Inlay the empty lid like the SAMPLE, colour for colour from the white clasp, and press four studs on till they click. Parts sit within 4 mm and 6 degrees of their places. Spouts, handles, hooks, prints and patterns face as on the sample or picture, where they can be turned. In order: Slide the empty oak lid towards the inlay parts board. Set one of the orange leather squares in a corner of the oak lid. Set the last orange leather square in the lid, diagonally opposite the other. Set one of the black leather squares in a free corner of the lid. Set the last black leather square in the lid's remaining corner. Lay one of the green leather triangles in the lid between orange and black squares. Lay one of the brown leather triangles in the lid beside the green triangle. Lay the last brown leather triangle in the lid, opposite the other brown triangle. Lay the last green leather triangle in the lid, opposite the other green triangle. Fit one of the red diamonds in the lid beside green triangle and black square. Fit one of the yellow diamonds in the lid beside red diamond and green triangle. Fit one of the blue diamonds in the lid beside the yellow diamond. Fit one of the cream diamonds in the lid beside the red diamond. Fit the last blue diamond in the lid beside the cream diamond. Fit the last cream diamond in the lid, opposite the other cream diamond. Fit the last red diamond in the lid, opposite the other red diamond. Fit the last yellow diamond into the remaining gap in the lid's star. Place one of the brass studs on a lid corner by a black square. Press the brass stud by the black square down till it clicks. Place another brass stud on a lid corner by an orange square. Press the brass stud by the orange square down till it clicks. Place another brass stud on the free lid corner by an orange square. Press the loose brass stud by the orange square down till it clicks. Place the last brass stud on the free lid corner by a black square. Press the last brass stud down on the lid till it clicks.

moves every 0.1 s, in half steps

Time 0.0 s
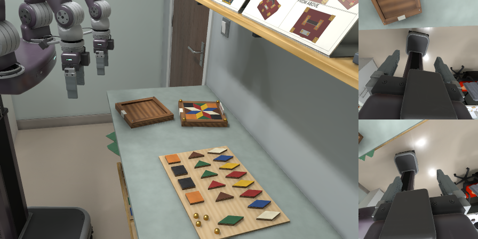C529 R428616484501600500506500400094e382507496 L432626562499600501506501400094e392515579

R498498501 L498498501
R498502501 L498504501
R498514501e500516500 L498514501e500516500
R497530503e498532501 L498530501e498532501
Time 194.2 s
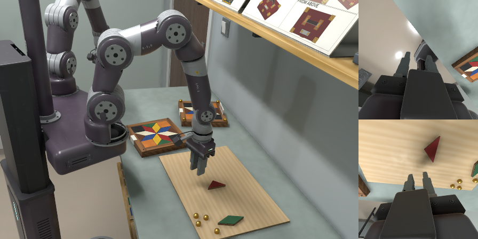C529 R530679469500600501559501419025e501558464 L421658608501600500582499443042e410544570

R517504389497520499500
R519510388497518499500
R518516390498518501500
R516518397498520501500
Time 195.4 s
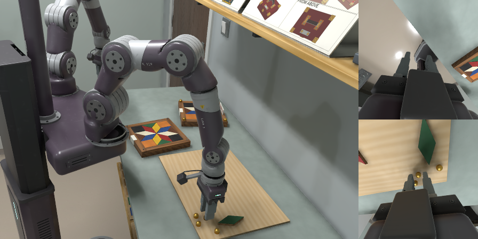C529 R536688431500600500531500405025e508567440 L421658608500600500582500443042e410544570

hold
hold
hold
R498498501
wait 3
R497502499
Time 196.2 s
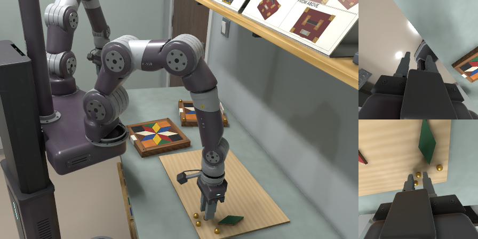C529 R536688431501600500532500405025e508567440 L421658608500600500582500443042e410544570

R495506497
R495510497
R497510499
R499510498
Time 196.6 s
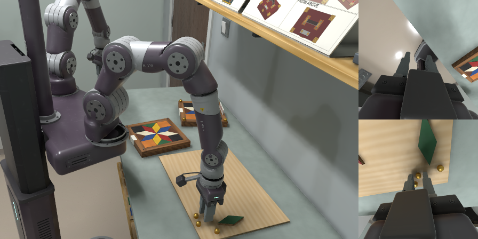C529 R535691431501600500531500405025e509569440 L421658608500600500582500443042e410544570

R500508500
R498508501
R498506501
R497504499
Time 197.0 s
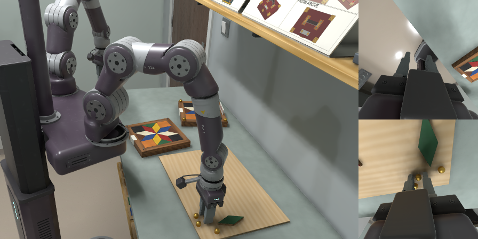C529 R535693431501600500532500405025e510570439 L421658608500600500582500443042e410544570

hold
hold
R500498500500500500484
hold
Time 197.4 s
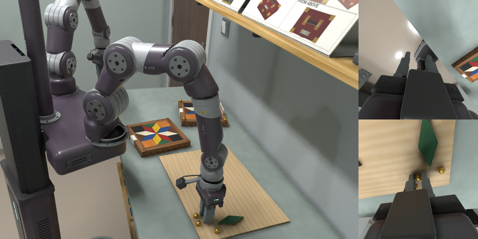C529 R535693431500600500532500405015e510570439 L421658608500600500582500443042e410544570

hold
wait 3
R497488499
R496474501
R494464515
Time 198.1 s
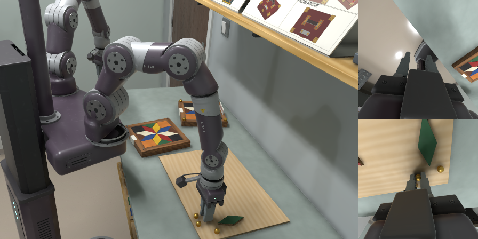C529 R535690431501600500531500405015e509569440 L421658608500600500582500443042e410544570

R494458532
R490456556
R488458578
R484468596
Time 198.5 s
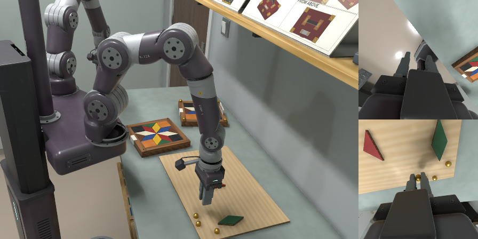C529 R534682441501600499531499405015e504561448 L421658608500600500582500443042e410544570

R482480610
R482492614
R482498614
R482500614
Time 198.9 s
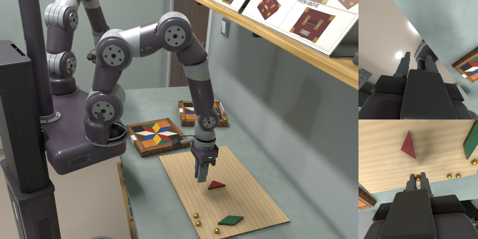C529 R531679464501600499531499405015e502558462 L421658608500600500582500443042e410544570

R482498614
R482498616
R482500614
R482500614
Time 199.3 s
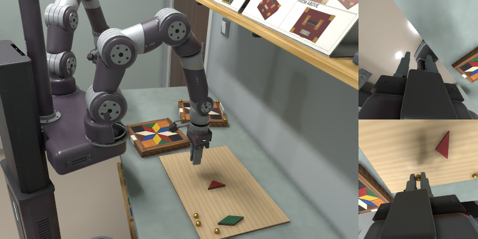C529 R528679488501600499532499405015e500559477 L421658608500600500582500443042e410544570

R484500615
R484500615
R483500613
R482498610
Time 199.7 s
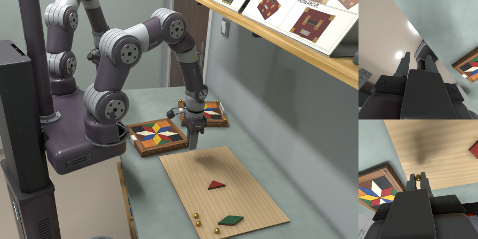C529 R525679512501600499531499405015e497562490 L421658608500600500582500443042e410544570

R483500605
R487506587
R491512568
R494516544
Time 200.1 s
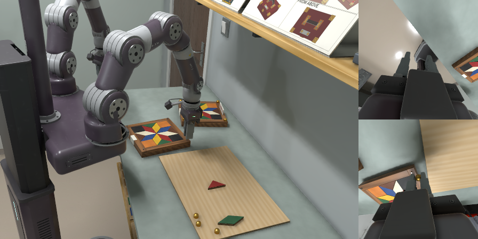C529 R522681531500600500532500405015e495566500 L421658609500600500582500443042e410543570

R496518525
R497516510
R499512503
hold
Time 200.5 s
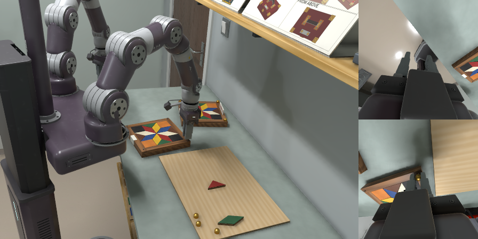C529 R522684535500600500531500405015e495570503 L421658608501600500582500443042e410543570

hold
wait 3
R501498496
hold
hold
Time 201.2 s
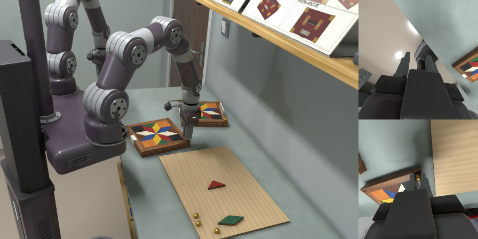C529 R522684534500600500531500405015e495570503 L421658608501600500582500443042e410544570

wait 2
R501500496
R501504496
R501508497
R499508498
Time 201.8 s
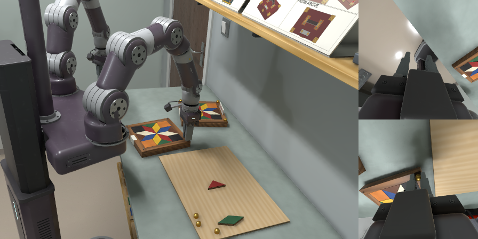C529 R522685534500600500531500405015e496570503 L421658608501600500582500443042e410544570

R499508498
R499508498
hold
hold
hold
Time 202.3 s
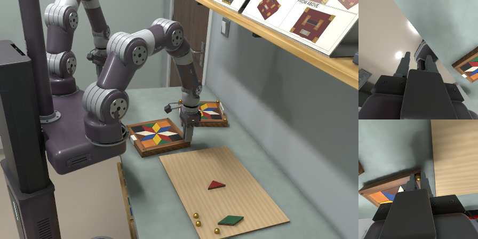C529 R522687534500600500531500405015e496571504 L421658608501600500582500443042e410544570

R499498496500500500510
R499498496500500500508
hold
R499500498
R499494498
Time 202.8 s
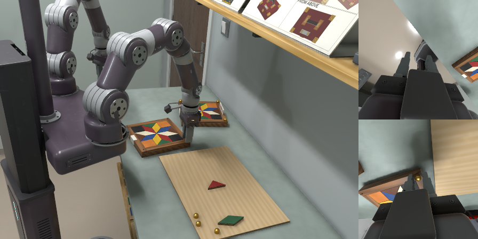C529 R522687534500600500531500405025e496571504 L421658608501600500582500443042e410544570

R499484498
R499478498
R499480498
R499486498
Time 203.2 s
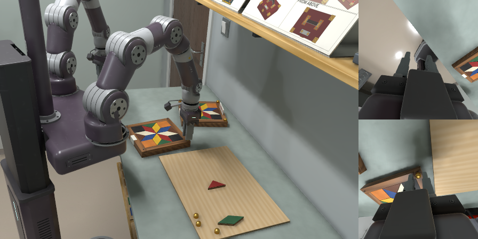C529 R522683534501600501531500405023e495569503 L421658608501600500582500443042e410543570

hold
hold
R499500498500500500477
hold
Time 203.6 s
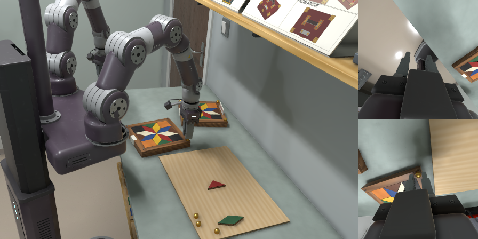C529 R522683534500600500531500405005e495569503 L421658608500600500582500443042e410544570

hold
hold
hold
R501502497
R501508497
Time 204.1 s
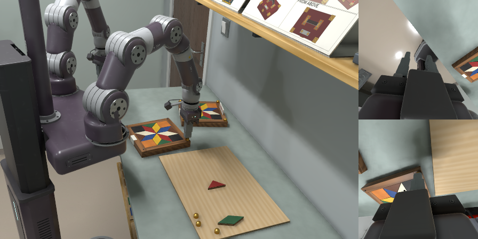C529 R522683534500600500531500405000e495569503 L421658608501600500582500443042e410543570

R499510498
R499510498
R499518496
R499524496
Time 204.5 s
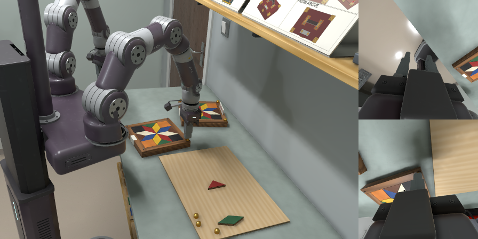C529 R522684534501600501531500405000e496570503 L421658608501600500582499443042e410543570

R499526496
hold
hold
R499512496
R499498496
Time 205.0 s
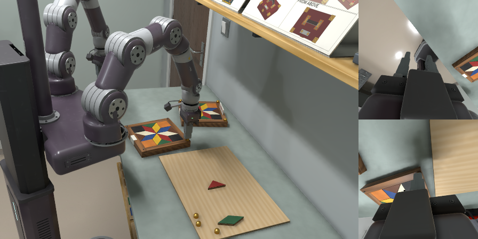C529 R522684534501600501531500405000e496570503 L421658608501600500582499443042e410544570

R499488498
R499478496
R500474481500502500500
R502476463500506500525
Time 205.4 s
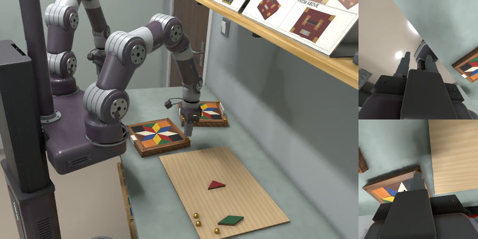C529 R522681533500600500531500405000e495567501 L421658609500600500582500443042e410544570

R510486442500510500500
R515494421500512500500
R519500401500514500500
R519500388500514500500
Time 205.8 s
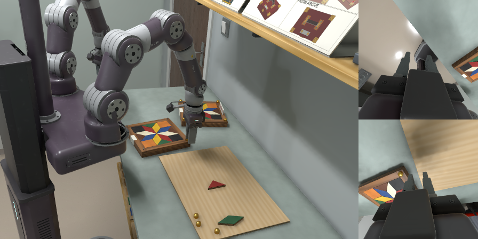C529 R525679518500600501523501403025e497563493 L421658608501600500582499443042e410544570

R520498384500512500500
R522498383497512499500
R521500381497512499500
R521500381498512501500
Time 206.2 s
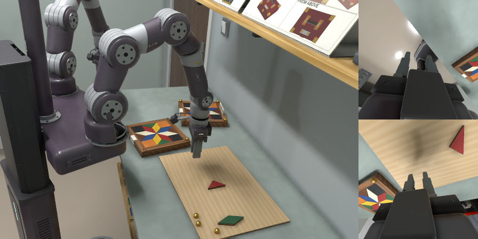C529 R529679494501600501514501401025e500560479 L421658608501600500582499443042e410544570

R522498383498514501500
R520500384497514499500
R520500384497512499500
R522498383497512499500
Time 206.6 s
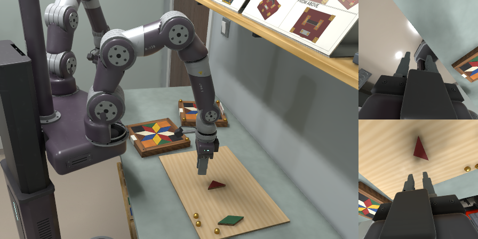C529 R533679470501600501505501400025e503559465 L421658608501600500582499443042e410544570

R522498385497512499500
R522500385498512501500
R522504383498514501500
R522510383497514499500
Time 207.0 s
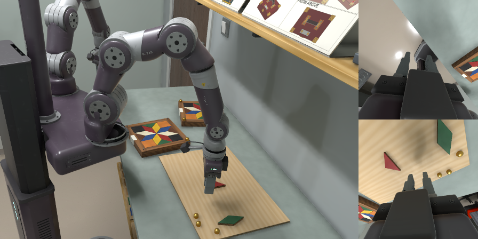C529 R538680446500600501496501400025e506560450 L421658608501600500582499443042e410544570

R520514385497512499500
R520518392497512499500
R518520409497512499500
R514520428497512499500
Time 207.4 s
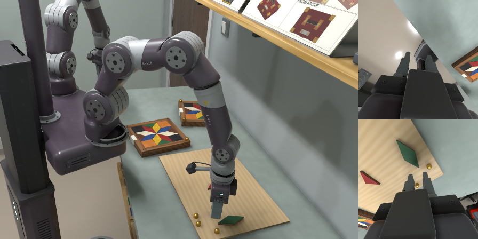C529 R542683425501600501487501401025e508566437 L421658608501600500582500443042e410544570

R507520453498512501500
R504520473498510501500
R502516487
R501510496
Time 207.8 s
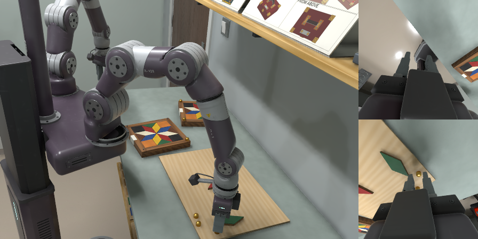C529 R543688418500600500481500402025e510570432 L421658608500600500582500443042e410544570

hold
R498500501
hold
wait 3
R498498501
